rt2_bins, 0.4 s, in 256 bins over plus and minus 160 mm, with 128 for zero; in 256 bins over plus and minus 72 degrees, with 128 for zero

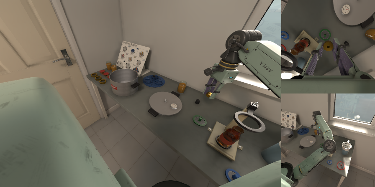R 749 70 217, 0 0 -100, 68 73 1, 28. Base. Camera 217 59 548, 55 53 -65, 69 -72 0

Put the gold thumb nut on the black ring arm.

0 135 88 149 128 128 157 228 128 128 128
